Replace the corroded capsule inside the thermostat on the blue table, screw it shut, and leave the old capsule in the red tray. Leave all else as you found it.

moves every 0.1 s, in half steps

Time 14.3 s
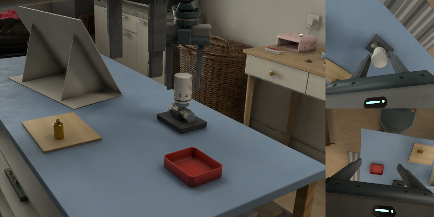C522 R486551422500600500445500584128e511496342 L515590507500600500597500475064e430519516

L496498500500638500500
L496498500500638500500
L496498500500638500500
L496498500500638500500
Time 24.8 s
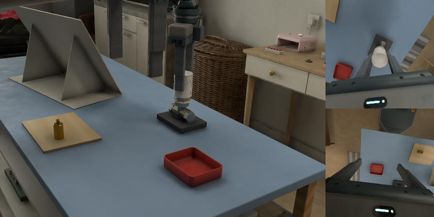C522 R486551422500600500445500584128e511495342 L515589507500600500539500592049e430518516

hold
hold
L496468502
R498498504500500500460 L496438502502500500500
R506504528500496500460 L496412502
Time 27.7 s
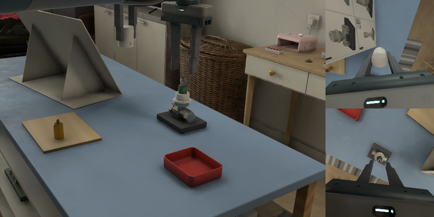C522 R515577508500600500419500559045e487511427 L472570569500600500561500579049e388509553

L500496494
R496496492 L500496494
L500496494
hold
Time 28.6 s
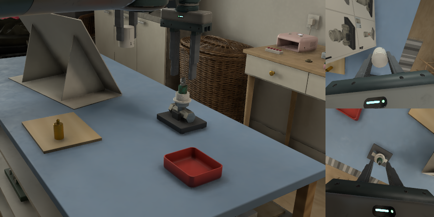C522 R515582507500600499419500559045e487514426 L472569569500600500561500579049e388509553

R500528496
R498514496
hold
hold
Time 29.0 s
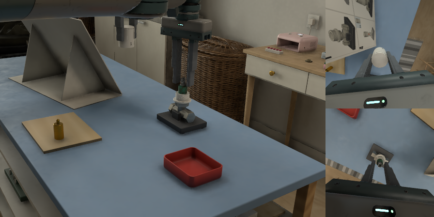C522 R515586507500600500419500559032e487516426 L472569569500600500561500579049e388509553

hold
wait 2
R498496496502500500477
hold
hold
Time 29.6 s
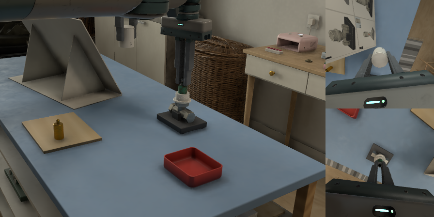C522 R515586507500600500419500559013e488516425 L472569569500600500561500579049e388509553

hold
R498486496
R498462496500500500496
R488448491500500500504
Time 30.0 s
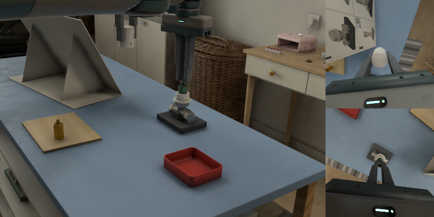C522 R515583507500600500419500559013e488515425 L472570569500600500561500579049e388509553

R469448484
R441464475e528484467
R410480463e537494454
R386494452e537500448
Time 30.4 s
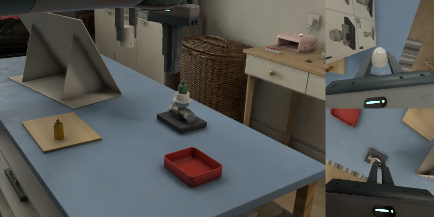C522 R504577503501600501420501559013e493511419 L472569569500600500561500579049e388509553

R367504445e531512454
R359508442e524510463
R355512440
R355512440
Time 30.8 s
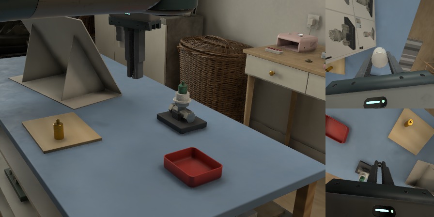C522 R480578493501600501419500559013e498512410 L472570569500600500561500579049e388509553

R355512442
R355512442
R355512442e491512516
R357516442
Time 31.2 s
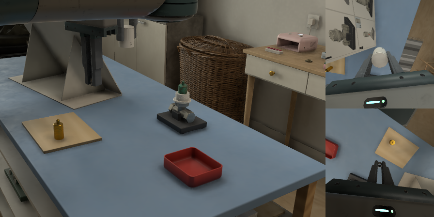C522 R455581484501600501420500559013e499514410 L472570569500600500561500579049e388509553

R365524445
R388532456
R426546470
R461546484
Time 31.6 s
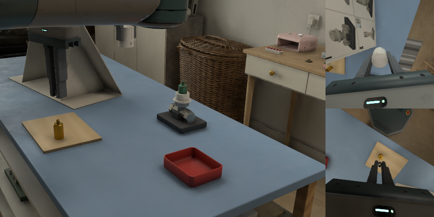C522 R437587477501600500419500559013e495518415 L472569569500600500561500579049e388510553

hold
R496510496
hold
hold
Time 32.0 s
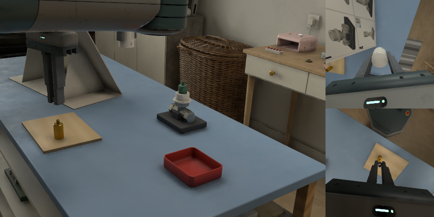C522 R436590476500600500420500559013e495521415 L472569569500600500561500579049e388510553

R498524498
R500546498
R500558498
R500552498e496528496
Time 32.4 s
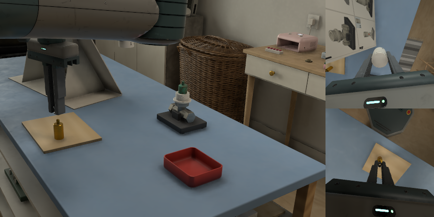C522 R436598476500600500419500559013e495525415 L472570569500600500561500579049e388510553

R500540498
R498532496
R498520496
hold
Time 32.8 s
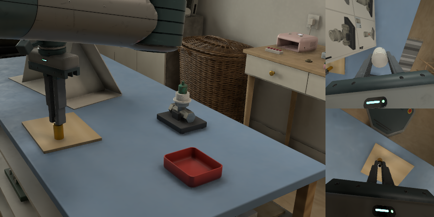C522 R436603476500600500419500559013e494528415 L472570569500600500561500579049e388509553

hold
hold
hold
R498498498500500500523
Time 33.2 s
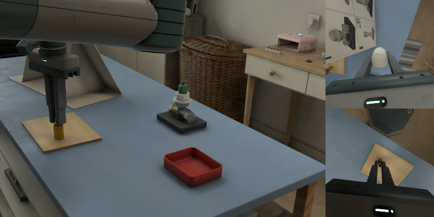C522 R436603476500600500419500559016e494529415 L472569569500600500561500579049e388509553

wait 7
R500498498
hold
hold
R508468500
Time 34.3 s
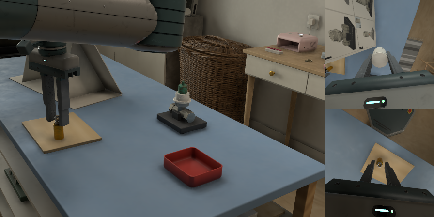C522 R436603477500600500419500559036e494529415 L472569569500600500561500579049e388509553

R520438505500500500514
R555424519
R590434533
R622450543
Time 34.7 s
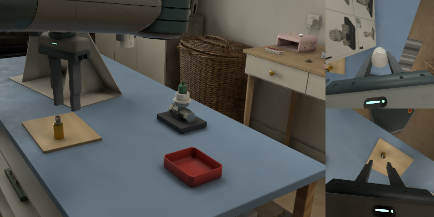C522 R444593480500600500419500559050e496521413 L472569569500600500561500579049e388509553

R633458549
R639464550
R639464552e504474494
R639466550e498472508
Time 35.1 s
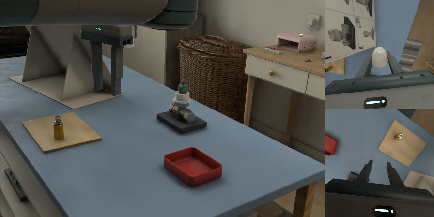C522 R469586489499600499419500559050e499517410 L472570569500600500561500579049e388508553

R639466550
R639466550
R637466552
R631472549
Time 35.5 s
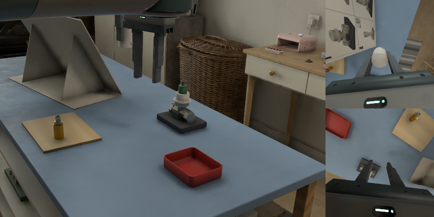C522 R494580499498600499419499559050e496513414 L472569569500600500561500579049e388509553

R622476545
R598492533
R569512524
R539520512
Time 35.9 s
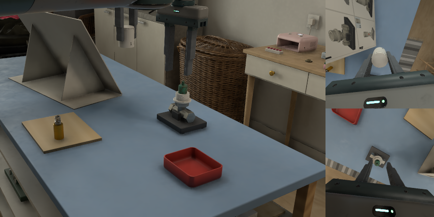C522 R512578506498600499419499559050e489512424 L472570569500600500561500579049e388509553

hold
R504504498
hold
hold
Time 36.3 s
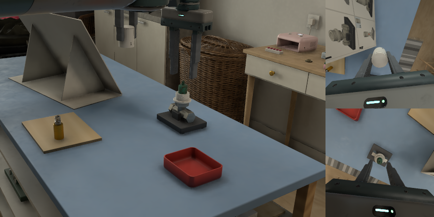C522 R515580507500600500419500559050e488513426 L472569569500600500561500579049e388509553

hold
hold
R498522498500500500490
R498546498
